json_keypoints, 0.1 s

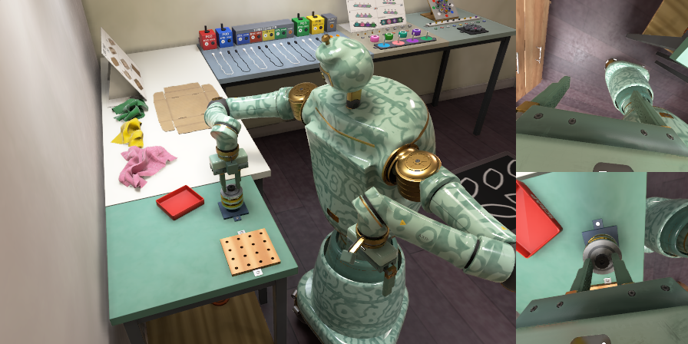R 420 -200 97, 0 -1 -100, -99 17 0, 35. L 313 320 136, -9 0 -100, 0 -100 0, 110. Base. Camera 843 780 924, -38 -71 -59, -87 50 -4
{"right": {"points": [419.7, -199.1, 216.9, 447.2, -204.6, 97.0, 392.9, -195.4, 96.8]}, "left": {"points": [323.7, 319.9, 255.2, 313.5, 254.7, 135.7, 313.1, 384.7, 135.5]}, "base": [0.0, 0.0, 0.000]}

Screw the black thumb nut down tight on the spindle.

{"right": {"points": [421.1, -199.4, 216.4, 448.0, -196.7, 96.3, 393.2, -203.3, 96.6]}, "left": {"points": [323.7, 319.8, 255.1, 313.5, 254.6, 135.6, 313.1, 384.6, 135.4]}}
